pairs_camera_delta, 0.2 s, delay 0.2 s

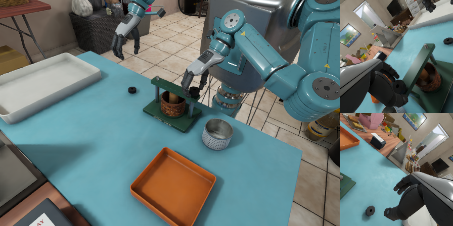R -160 -232 707, -6 72 69, -71 45 -54, 52, tips 15 13 124, 21 80 126, 4 81 125. L 82 -81 620, -6 72 69, 81 -37 46, 49, tips 15 -15 124, 21 -78 126, 4 -78 125. Base. Camera 517, 6 -72 -69

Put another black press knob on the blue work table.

R: position x=+0 y=+0 z=+0 thumb thumb_x=+0 thumb_y=+0 thumb_z=+0 index index_x=+0 index_y=+1 index_z=+0 middle middle_x=+0 middle_y=+0 middle_z=+0 | L: position x=+1 y=+0 z=+1 rotation rx=+0.2 ry=-1.0 rz=-1.0 grip=-3 thumb thumb_x=+0 thumb_y=-2 thumb_z=+0 index index_x=+0 index_y=+3 index_z=+0 middle middle_x=+1 middle_y=+3 middle_z=+0 | base forward=+0 left=+0 turn_left=+0.0
